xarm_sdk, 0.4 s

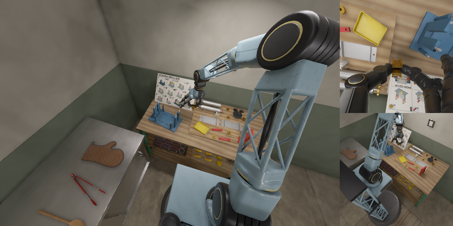R 670 233 1084, 0 1 -100, -12 99 1, 13, tips 0 -18 176, 30 100 175, 0 17 177, -30 100 175. Base. Head 17 52. Camera 12 249 1775, 59 17 -79, 29 -96 1
arm.set_servo_cartesian([669.6, 232.5, 1084.1, 179.2, 0.1, -173.2])
arm.set_gripper_position(70)
arm.move_thumb(0.0, -18.4, 175.6)
arm.move_index(30.3, 99.9, 174.6)
arm.move_middle(0.0, 17.5, 177.4)
arm.move_ring(-30.3, 99.9, 174.6)
base.move(0.0, 0.0, 0.0)
head.move(16.6, 51.6)

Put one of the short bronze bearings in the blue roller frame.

arm.set_servo_cartesian([603.2, 319.7, 1112.9, 179.5, -0.4, -186.0])
arm.set_gripper_position(0)
arm.move_thumb(0.0, -10.1, 172.3)
arm.move_index(30.3, 99.6, 174.8)
arm.move_middle(0.0, 4.1, 172.5)
arm.move_ring(-30.3, 99.6, 174.8)
head.move(16.5, 51.6)
